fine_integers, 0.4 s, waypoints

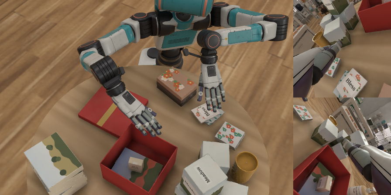R 699 -351 217, 27 -12 -96, 65 75 10, 26, tips 55 104 74, 27 141 92, 4 149 97, -18 141 93, -40 121 80. L 552 -41 125, -6 -8 -100, -100 -2 6, 27, tips 56 -104 75, 27 -141 91, 4 -150 97, -18 -142 93, -40 -120 81. Camera 1309 -455 1204, -58 14 -80, 22 98 1
69948,-35104,21652,10130,26547,-154,2608,5532,10396,7433,2660,14073,9173,449,14935,9677,-1774,14116,9264,-3997,12120,7996,55247,-4058,12495,21757,-21299,205,2699,5587,-10377,7453,2674,-14126,9101,432,-15026,9660,-1807,-14167,9268,-3969,-12035,8086

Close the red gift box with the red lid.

65907,-35947,20896,15295,26366,2182,2620,5584,10401,7359,2664,14063,9138,449,14935,9751,-1750,14100,9262,-3989,12093,7969,54626,-7037,12717,21024,-19764,672,2679,5589,-10410,7474,2675,-14117,9071,423,-14994,9600,-1814,-14253,9191,-3970,-12045,8072
